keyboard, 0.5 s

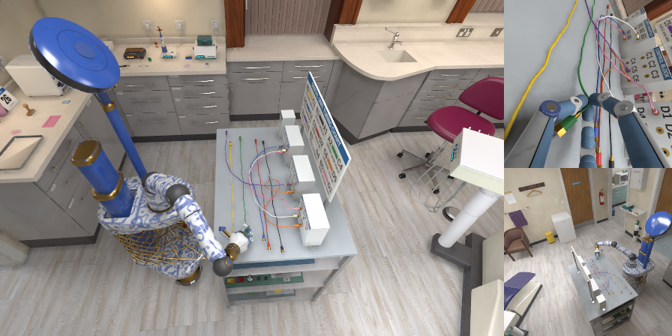R -7 1025 520, 34 46 82, 88 -46 -11, 3, tips 0 -9 147, 10 5 148, -8 4 147. Base. Camera 1968, 1 75 66, 100 -2 0

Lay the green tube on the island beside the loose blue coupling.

> d1 f12 s4 x3
